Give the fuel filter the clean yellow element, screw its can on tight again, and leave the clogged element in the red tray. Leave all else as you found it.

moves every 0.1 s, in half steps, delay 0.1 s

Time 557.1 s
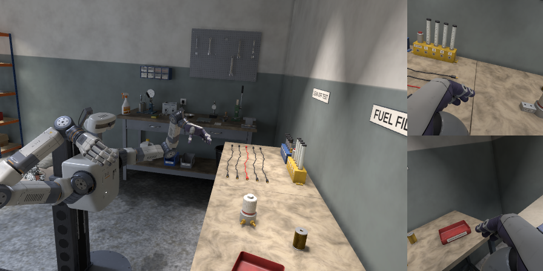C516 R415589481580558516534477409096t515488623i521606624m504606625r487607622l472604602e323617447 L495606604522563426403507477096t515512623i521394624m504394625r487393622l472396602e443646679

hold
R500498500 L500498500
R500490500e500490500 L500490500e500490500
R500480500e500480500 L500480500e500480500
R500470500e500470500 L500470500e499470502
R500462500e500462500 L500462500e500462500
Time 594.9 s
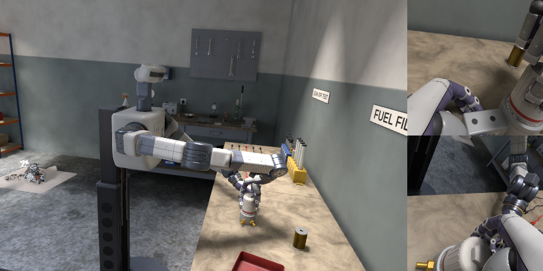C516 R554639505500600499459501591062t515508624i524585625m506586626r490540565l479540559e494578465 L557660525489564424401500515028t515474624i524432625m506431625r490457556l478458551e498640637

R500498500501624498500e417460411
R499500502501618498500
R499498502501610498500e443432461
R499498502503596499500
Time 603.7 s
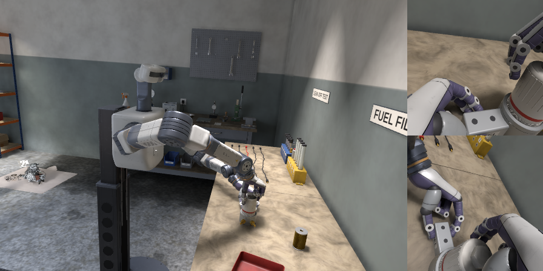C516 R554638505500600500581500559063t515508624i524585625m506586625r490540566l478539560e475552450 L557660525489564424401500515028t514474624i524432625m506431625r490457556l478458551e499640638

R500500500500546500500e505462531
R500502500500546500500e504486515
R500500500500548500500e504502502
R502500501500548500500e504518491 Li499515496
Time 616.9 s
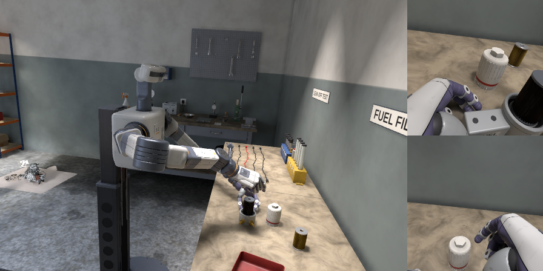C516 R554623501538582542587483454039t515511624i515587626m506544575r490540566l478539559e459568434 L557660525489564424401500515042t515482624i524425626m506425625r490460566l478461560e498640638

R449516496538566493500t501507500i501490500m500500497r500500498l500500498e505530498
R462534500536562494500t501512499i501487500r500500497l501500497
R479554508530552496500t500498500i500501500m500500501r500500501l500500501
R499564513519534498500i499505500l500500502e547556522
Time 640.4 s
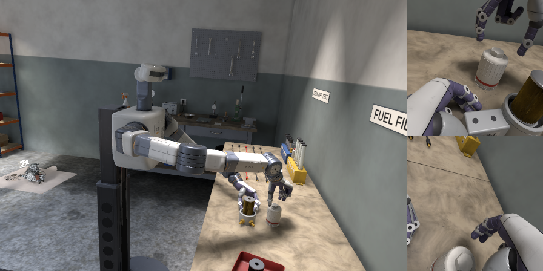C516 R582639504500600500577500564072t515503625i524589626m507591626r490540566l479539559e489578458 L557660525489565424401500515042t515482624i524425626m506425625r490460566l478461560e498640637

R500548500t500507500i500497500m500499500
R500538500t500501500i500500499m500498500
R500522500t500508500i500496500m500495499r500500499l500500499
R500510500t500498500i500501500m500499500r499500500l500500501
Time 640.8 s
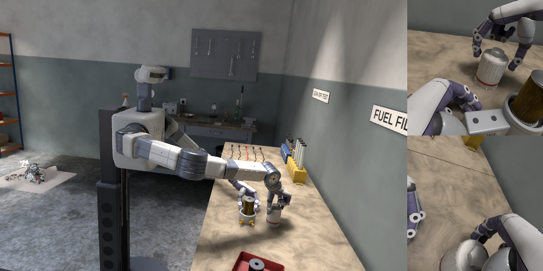C516 R582647504501600500577500564066t515507625i524587625m507589626r490540566l479539559e490583458 L557660525489565424401500515042t515482624i524425626m506425625r490460566l478461560e499641638

R500506500r500500501
Rt500501499i500495500m500495500r500500501l500500501
R500504500t500502499i500495500m500495500
Rm500495500
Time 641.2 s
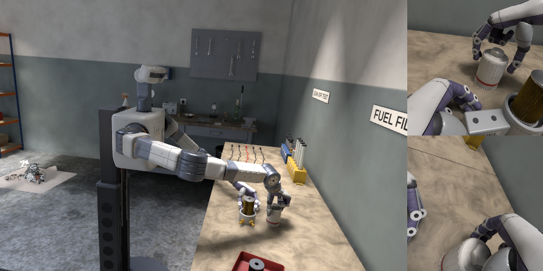C516 R582649504501600500577500564059t515509624i524583626m507583625r490540566l479539560e490585458 L557660525489565424401500515042t515482624i524425626m506425625r490460566l478461560e499641638

Rt500505500i500495500m500495500
Ri500495500m500495500
Rt500505500i500495500m500495500
Rt500507500i500497500m500497499r500500499l500500499
Rt501520498i499492499m500492498r500500497l500500498
Rt503533493i498485497m499486495l501500497
Rt503535492i498483497m499484496r500500497
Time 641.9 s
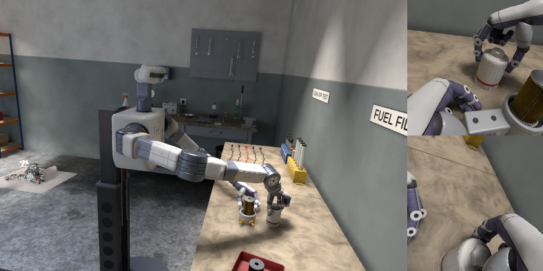C516 R582649504501600500577500564052t515513624i524580626m507579625r490540565l478539559e490585458 L557660525489564424401500515042t515482624i524425626m506425625r490460566l478461560e499641638

R500490500500496500500t503536491i498481497m499482495r500500497l501501497
R500474500500490500500m500482495r500500497
R500450500500482500500r500500497l500500498
R500428500500474500500r500500497l500500498e505476509
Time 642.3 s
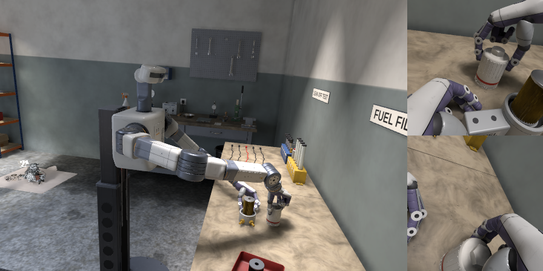C516 R582646504501600500574500567050t515513625i524579626m506578625r490540561l479540555e490584458 L557660525489564424401500515042t515482624i524425626m506425625r490460566l478461560e499641638

R500410500500468500500e509468513
R499402502500464500500r500501497l500501498e513466519
R492402503500460500500
R479412502500460500500
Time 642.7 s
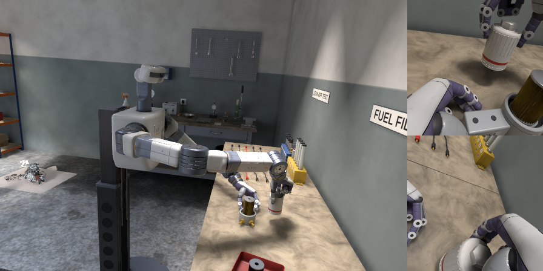C516 R582629504501600500558500581050t515513625i524579626m506578625r490541558l479540553e492578461 L557660525489564424401500515042t515482624i524425626m506425625r490460566l478461560e498640638

R460432501501460503500i498481496r500501499l500501499
R440454501501462503500
R424474502499462502500e469488462
R418490502500466500500r499501499l500501499e463496452
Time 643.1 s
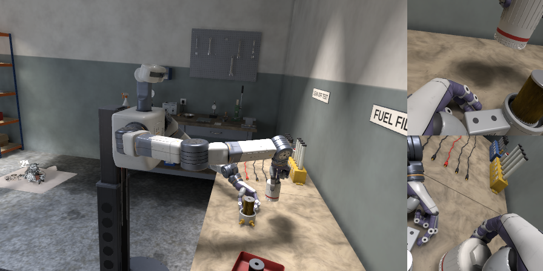C516 R575618505500600500538500593050t515513625i524579625m506578625r490542557l478541552e491575460 L557660525489564424401500515042t515482624i524425626m506425625r490460566l478461560e498640638

R420500503500468500500e464502455
R428508502502472501500e467506463
R439512503499476502500
R453512502499482502500
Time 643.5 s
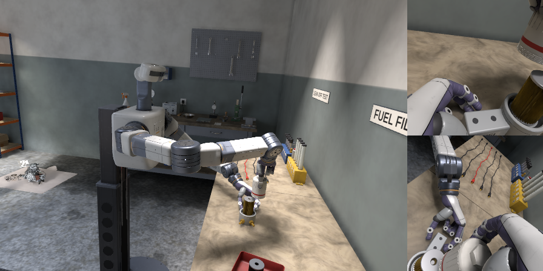C516 R559618505501600500515500599050t515513625i524579625m506578625r490542556l478542551e482575450 L557660525489565424401500515042t515482624i524425626m506425625r490460566l478461560e498641638

R470506504500488500500
R484504501
hold
hold
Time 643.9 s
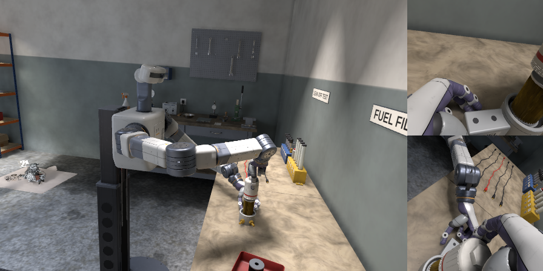C516 R553619506501600500508500600050t515513625i524579625m506578625r490542556l478542551e481576448 L557660525489565424401500515042t515482624i524425626m506425625r490460566l478461560e499641638

R501502498501500503500
hold
R500500500
hold
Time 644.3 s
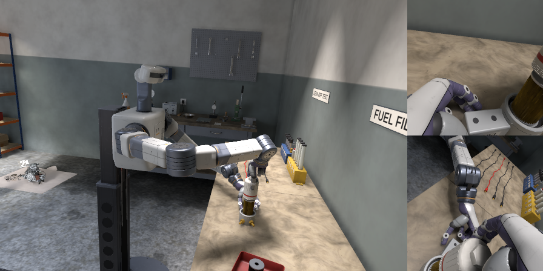C516 R553619505500600500508500600050t515513625i524579625m506578625r490542556l478542551e481576448 L557660525489565424401500515042t515482624i524425626m506425625r490460566l478461560e499641638

R499504502t502536491m500483496r500501500
R497512501500496500500
R498522499500482500500
R498524499498462499500
R502526501498440499500
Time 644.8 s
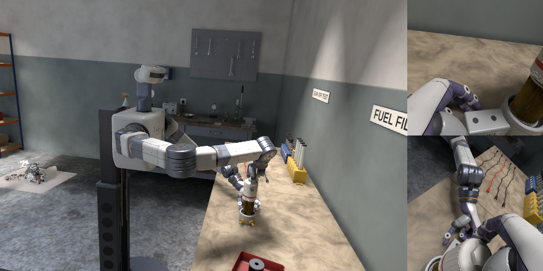C516 R553622505500600500501500600050t514513625i524579625m506578625r490543556l478542551e483578450 L557660525489565424401500515042t515482624i524425626m506425625r490460566l478461560e499641638

R502526501500424500500e554514560
R502526501500416500500e557508572
R500526500500414500500e555506576
R500526500500414500500e550508582
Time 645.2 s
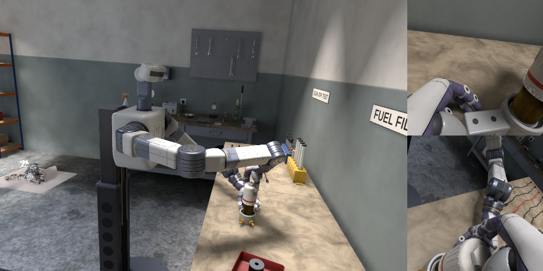C516 R553626505500600500460500592050t514513625i524579625m506578625r490543556l478542551e490580459 L557660525489564424401500515042t515482624i524425626m506425625r490460566l478461560e498639637

R502524501500414500500e546506581
R500524500498416499500e541500578
R500524500498414499500e534490575 Le500498500
R500524500498414499500e527474570
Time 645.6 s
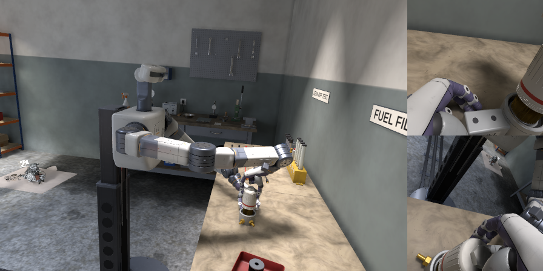C516 R553631505500600501418500557050t514513625i524579625m506578625r490543556l478542551e499582474 L557660525489564424401500515042t515482624i524425626m506425625r490460566l478461560e498640638

R500522500500418500500e522462563
R500518500499430502500e514470551
R501514498500448500500e508482530
R502508501500470500500
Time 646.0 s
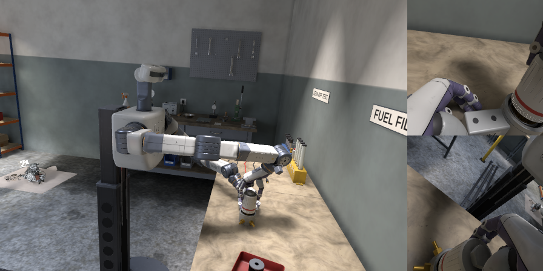C516 R553635505500600501400500508050t514513625i524579625m506578625r490543556l478542551e503576485 L557660525489564424401500515042t515482624i524425626m506425625r490460566l478461560e498640638

R501504498
hold
hold
hold
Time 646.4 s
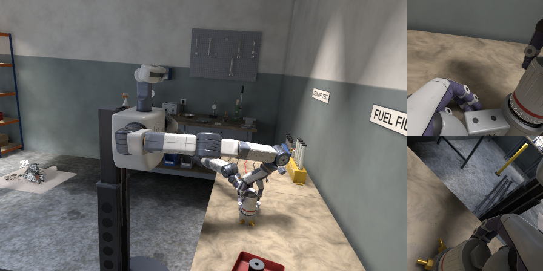C516 R553637505500600500400500494050t514513625i524579625m506578625r490543556l478542551e503576487 L557660525489564424401500515042t515482624i524425626m506425625r490460566l478461560e498640638

R498500504
hold
R497504503
R497506501
R500508500
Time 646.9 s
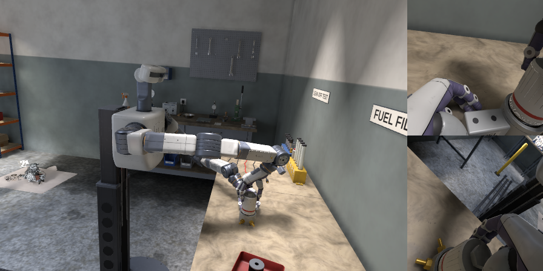C516 R553637506500600501400500494050t514513625i524579625m506578625r490543556l478542551e503576487 L557660525489564424401500515042t515482624i524425626m506425625r490460566l478461560e498640638

R500506500 Lt500496500i500507499m500505500
R500506500500502500500
R500504500500504500500 Lt500496500i500506500m500505500
R500504500500506500500 Lt500496500i500499500m500505500
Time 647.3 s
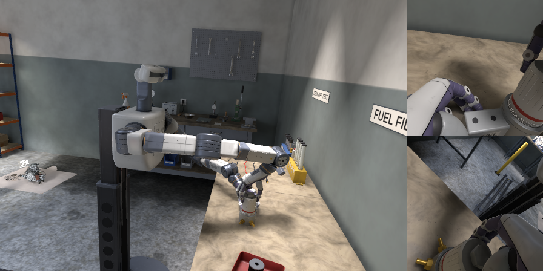C516 R553638506500600500400500495050t514513625i524579625m506579626r490543556l478542551e503576487 L557660525489565424401500515033t515478624i524430625m506429625r490460566l478461560e498640638

R500504500500512500500 Li500499500m500505500
R502504501498526499500 Lt501496499i500504499m500503499
R503504499498546499500 Lt502483496i499511498m500508497r500499498l501500498
R504504500498578499500t505535490m500482495e487508461 Lt503471491i498516496m499514494r500500497
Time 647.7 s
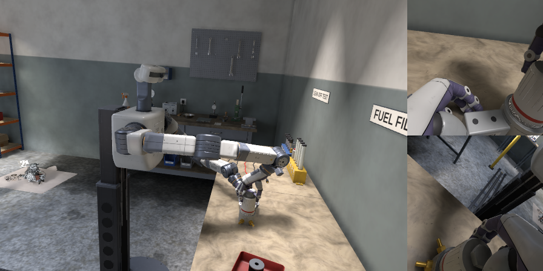C516 R553638506500600500401500511050t513514624i524579625m506579626r490543556l478542551e503577485 L557660525489565424401500515030t515476624i524432625m506431626r490460565l478461559e498640638

R503504499500606500500 Lt504468488i498516495m499516493r500500497l501500497
R503504497500622500500e459496406 Lt504467488i498517495m499517493r500500497
R502504496501626498500 Lr500500497l501500498
R502504496501628498500e434486381 Li498518495r500500497l500500498
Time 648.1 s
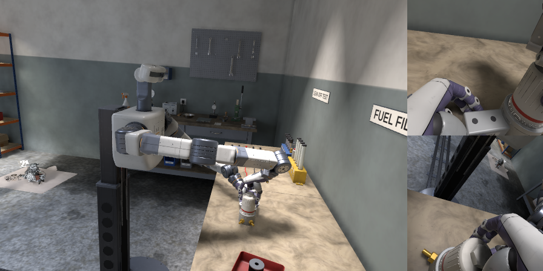C516 R553638506500600499432501573050t514513624i524579625m506579625r490543556l478542551e497577470 L557660525489564424401500515028t515475624i524432625m506432625r490460562l479460556e498640638

R502504496501630498500e423476385 Lr500500497l500500498
R501504498502630501500
R501504498500628500500e418462414 Lr500499497l500499498
R501502498501620498500
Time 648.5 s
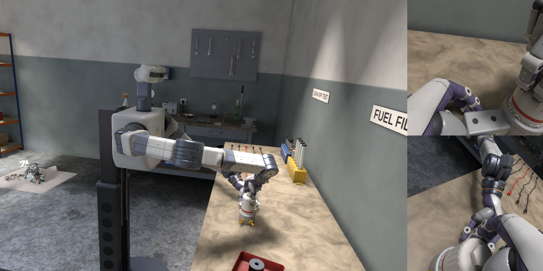C516 R553638506499600499498501600050t514513624i524579625m506578625r490543556l478542551e486574455 L557660525489564424401500515028t515475624i524432625m506432625r490460559l479460554e498640638

R501502498501612498500e444430463
R500502500501594498500 Lr500499499l500499498
R502502501501570498500
R504502502500552500500
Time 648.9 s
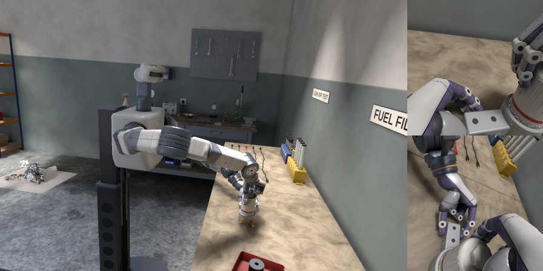C516 R553638506500600500565500576050t515513624i524578625m506578625r490543556l478542551e475559447 L556660525488564424401500515028t515475624i524433625m506432625r490459557l478459551e498640638

R504502502500544500500 Lr499499499
R502502501500544500500
R502502501500542500500e510428551
R502502501499544502500t505537491m500484496e509454537
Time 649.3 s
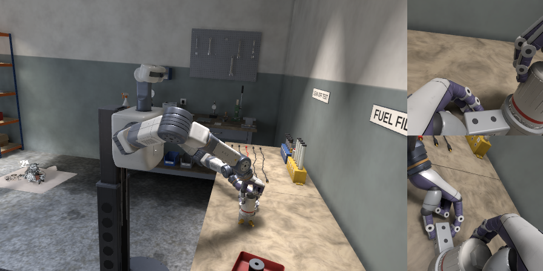C516 R553638506500600500584500554050t514513624i524578625m506578625r490543556l478542551e475546454 L557660525488564424401500515028t515475624i524433625m506432625r490458556l478459551e498640638

R502502501499544502500e506478520
R501502498499546502500e504492511
R500502500500546500500e504504502
R502502501500546500500e504520491
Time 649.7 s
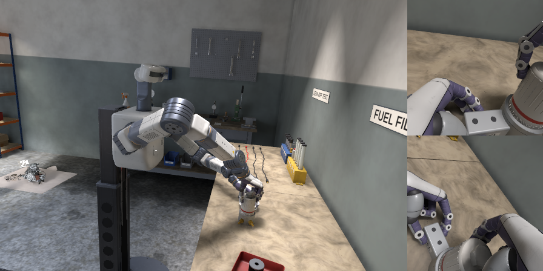C516 R553638505499600500595501532050t515513624i524578625m507578625r490543556l478542551e476543456 L557660525488564424401500515028t514475624i524433625m506432625r490458556l478459551e498640638

R502502501500552500500e508536484
R504504502500578500500e521560483
R504502502500606500500e538572498
R504502500500624500500
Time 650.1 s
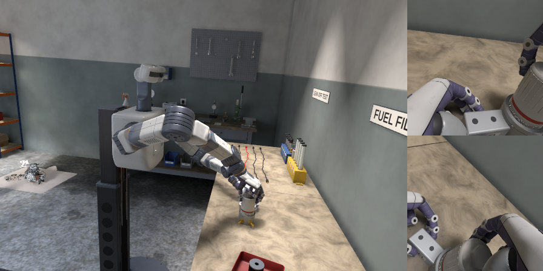C516 R553638505500600501598500482050t514513624i524578625m507578625r490543556l478542551e479553454 L557660525488565425401500515028t514475624i524433625m506432625r490458556l478459551e498640638

R504502500499628502500
R504502502499628502500
R501502503499628502500e567516593
R502502501499628502500
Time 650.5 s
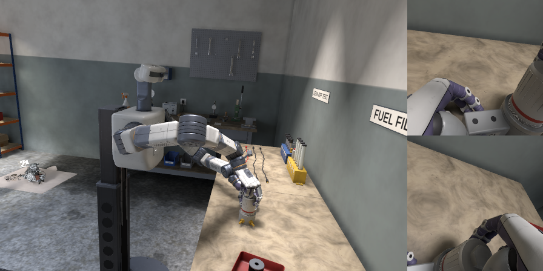C516 R553638505501600501553501415050t514513624i524578625m507578625r490543556l478542551e491557467 L557660525489564424401500515028t515475624i524433626m506432625r490458556l478459551e498640638

R502502501499628502500e553528586
R502502501499628502500e545532580
R501502503499624502500t507537491i497482497
R501502503501610503500
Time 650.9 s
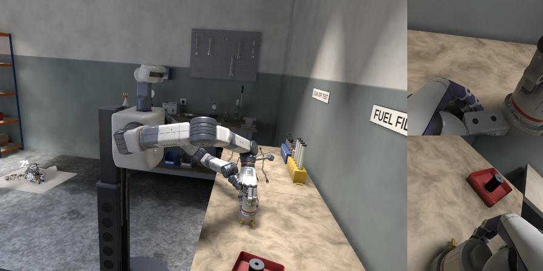C516 R553638505501600500484500401050t513513624i524578625m507578625r490543556l478542551e498560478 L557660525489564424401500515028t515475624i524432626m506432625r490458556l478459551e498640638

R501502503501590503500t505526495i498487498m500488497e520536538
R500502500502554501500t500507499i500496499m500496499
Rt499498500i501501500m500501500
Rt499496500i500502500m500503500
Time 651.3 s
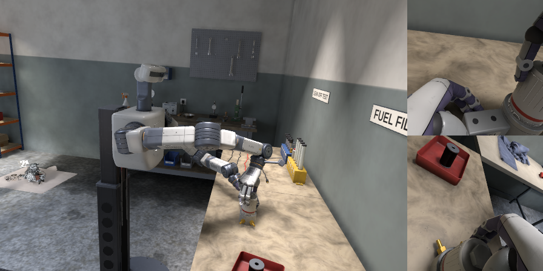C516 R553638505501600499438500421053t513512624i524580625m506580625r490543556l478542551e502566486 L557660525489564424401500515028t515475624i524433626m506432625r490458556l478459551e498640638

Rt501494500i500504500m500504500
Rt501494500i500507500m500507500r500500503l500500503
Rt501497500m500506500r500497506l501498505
Rt501501500i500501500m500502500r500499504l501497506
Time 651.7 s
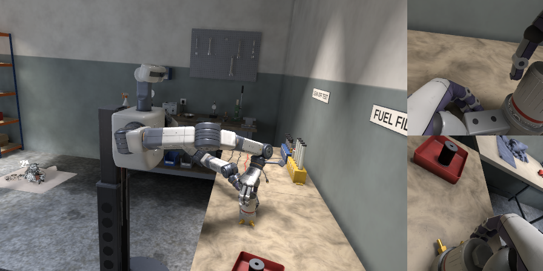C516 R553638505501600500438501421065t514506624i524586625m506586625r490543558l478542552e502567486 L557660525489564424401500515028t515475624i524433625m506432625r490458556l478459551e498640638

R500500500501482503500m500499500r500498505l500499503
R500500500499452502500m500498500r500499505l500500502
R500500500500420500500r500499503l500500502
R497500501500394500500r500500502e474458455
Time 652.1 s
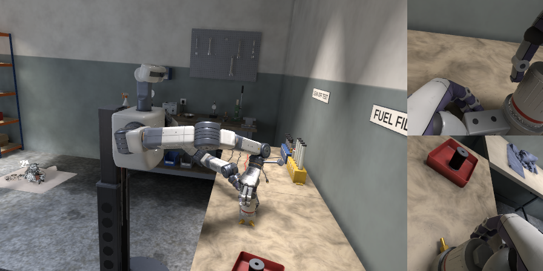C516 R554639505500600500461500408063t515508624i524585625m506586625r490540565l478540558e501564484 L557660525488564424401500515028t515475624i524433625m506432625r490458556l478459551e498640638

R498500499500380500500
R498500499500376500500r500500501l501500501e458454434
R500500500500376500500
R499498502500378500500e446472420
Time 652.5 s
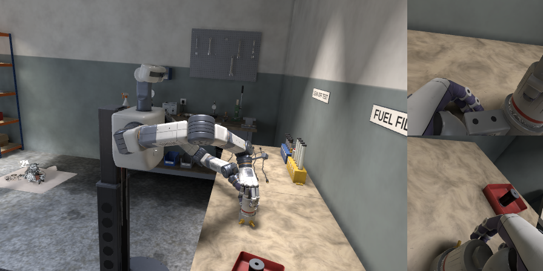C516 R553638505500600500538500408063t515508624i524585625m506586625r490540566l479540559e493556472 L557660525489564424401500515028t515475624i524433625m506432625r490458556l478459551e498640638

R499500502502376501500l500499501
R497500501502376501500e433514401 Li497518494m500516494r500499500
R498500499500378500500
R501500498501380498500
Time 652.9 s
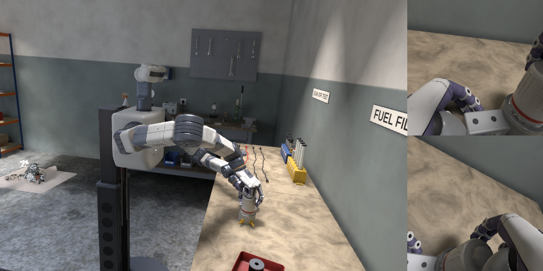C516 R553638506499600500594501465063t515508624i524585625m506586625r490540566l478539560e482557454 L557660525489564424401500515028t515475624i524433625m507432625r490457556l478459551e498640638

R502500496501392498500
R501500498502408501500
R501500498502422501500e475504478
R503500499502428501500
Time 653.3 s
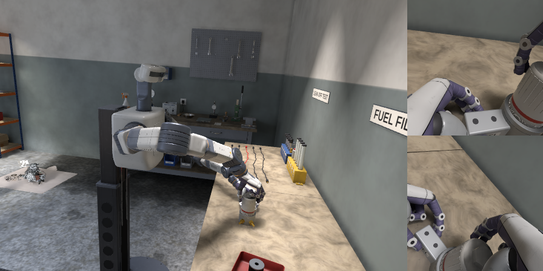C516 R553638506499600500598501522063t515508624i524585625m506586625r490540566l478539560e475560446 L557660525489564424401500515028t515475624i524433625m507432625r490457556l478459551e498640638

R503500497501430498500e490534482
R503500499501432498500
R501502498500430500500
R501500498500426500500
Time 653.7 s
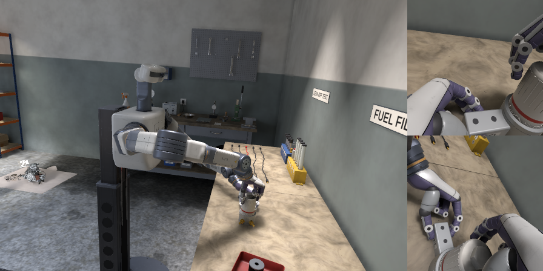C516 R553638506499600500575501567063t515508624i524585625m506586625r490540566l478539560e473567443 L557660525489564424401500515028t515475624i524433625m507432625r490457556l478459551e498640638

R500500500500416500500
R500500500500408500500e534552522
R500500500500396500500 Le500498500
R500500500500384500500
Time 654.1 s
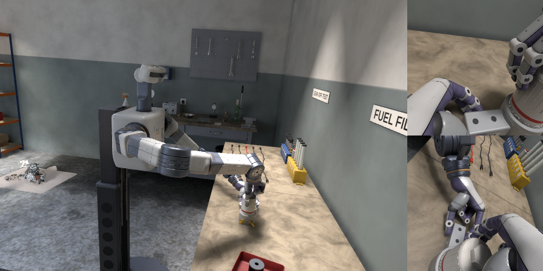C516 R553638505499600499526501597063t515508624i524585625m506586625r490540566l478539560e479577446 L557660525489564424401500515028t515475624i524433625m507432625r490457556l478459551e499641638

R501498503502376501500
R499504502500374500500
R499502502500374500500e581512610
R500500500498374499500
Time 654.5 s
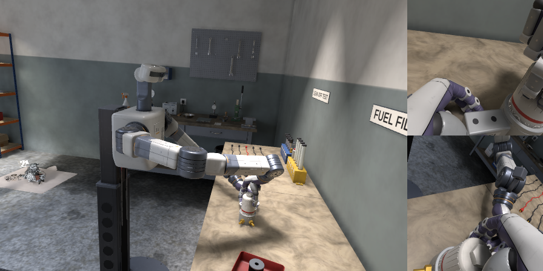C516 R553638506500600500448500585063t515508624i524585625m506586625r490540566l478539560e493582463 L557660525489564424401500515028t515475624i524433625m507432625r490457556l478459551e498640638

R500500500497374501500
R500500500497376501500t500505500i500496500m500496500e546492605
R500500500496388500500t500506500i500495500m500495500e530476584
R501498498496402498500t500506500i500495500m500495500e521462560
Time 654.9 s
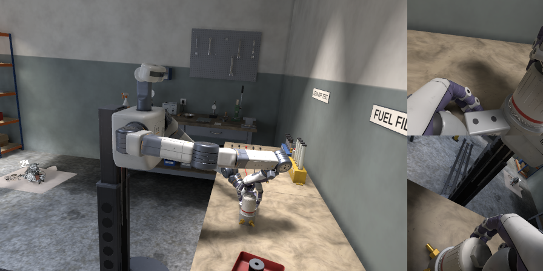C516 R553638506500600501403500523056t515511624i524582625m506583625r490540566l478539560e502581482 L557660525489564424401500515028t515475624i524433625m507432625r490457556l478459551e498640637

R501498498496436498500t500500501i500495500m500495500
Rt500499500i500499500m500495500
R501500498t500510499i499496500m500496499r500500499l501500499
R502500496500502500500t501525496i499490499m500491497r500500497l501500497
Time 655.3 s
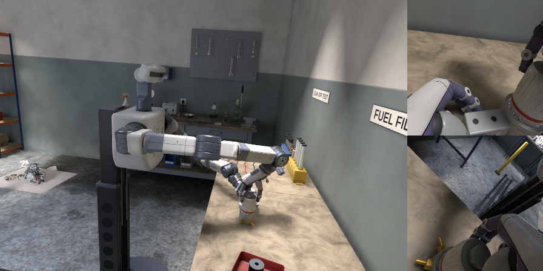C516 R553638506500600500400500495054t515511624i524581625m506579626r490540566l479539560e503577486 L557660525489564424401500515028t515475624i524433625m507432625r490457556l478459551e498640638

R501500498500524500500t502536492i498483498m500485496
R501500498500552500500i499483497m500484495r500500497l501500497
R498500499500584500500t504535491i498481497m500482495r500500497l501501497e489508457
R500500500500604500500
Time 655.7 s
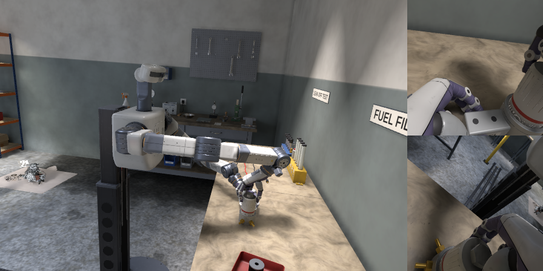C516 R553638506501600500403501524050t513514624i524580625m506580625r490540562l479539556e502579483 L557660525489564424401500515028t515475624i524433625m507432625r490457556l478459551e498640638

R501500498500616500500r500500497l500500498e464498411
R501500498500620500500r500500497l500500498
R501500498500620500500e435490388
R500500500501620498500
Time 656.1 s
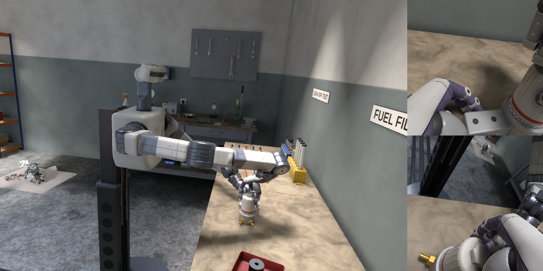C516 R553638506500600498446501584050t514515624i524580625m506580625r490540559l479540553e494578465 L557660525488564424401500515028t515475624i524433625m507432625r490457556l478459551e498640638

R500500500501620498500t505535491r500501498l500501498e420478397
R500500500501620498500e418470410
R500500500503618499500e428454432
R499500502503612499500r500501499l500501499
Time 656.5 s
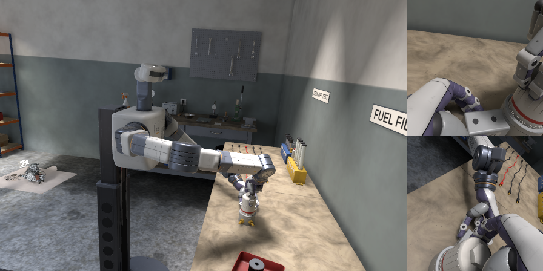C516 R553638505499600499521501598050t515514625i524580625m506579625r490540557l479540551e480573448 L557660525488564424401500515028t515475624i524433625m507432625r490457556l478459551e498640638

R499500502501600498500
R500500504501586498500e473424496
R500500504501576498500r499502499l500501500
R500500504500568500500
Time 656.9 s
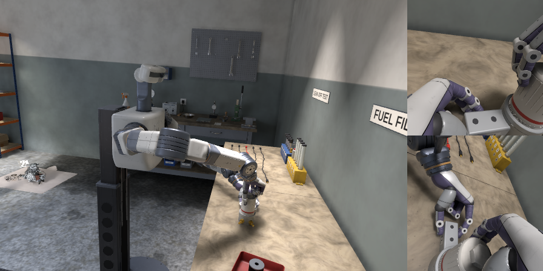C516 R553638505500600500572501569050t514514625i524580625m506579625r490542556l478542551e474559446 L557660525489565424401500515028t515475624i524433625m507432625r490457556l478459551e498640638

R501500503500560500500
R501500503500552500500e515416562
R501500503500550500500t507536490e510446544
R501500503500548500500e507484519
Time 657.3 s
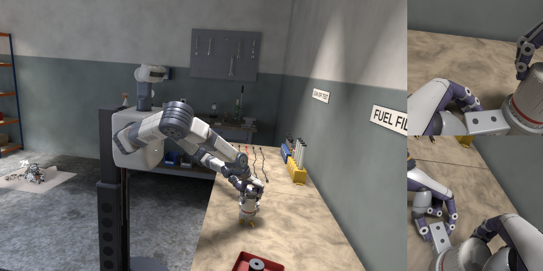C516 R553638505499600500590501543050t513514624i524580625m506579625r490543556l478542551e475546454 L557660525488564424401500515028t515475624i524433625m507432625r490457556l478459551e498640638

R501502503500556500500e507518494
R501502503500576500500e514552480
R503500503498600499500e528578482
R504500502498614499500e545574507
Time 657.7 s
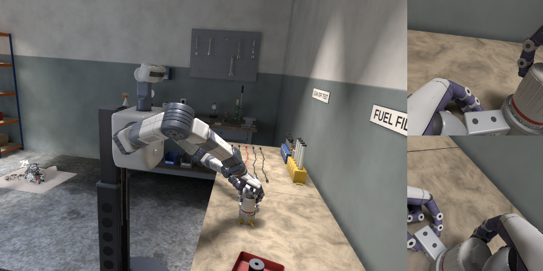C516 R552638505499600501600501494050t514514624i524580625m506579625r490543556l478542551e477551453 L557660525488565425401500515028t515475624i524433625m507432625r490457556l478459551e498640638

R504500502498620499500
R505500503498620499500
R505500504497620501500e568510586
R503500503499620502500
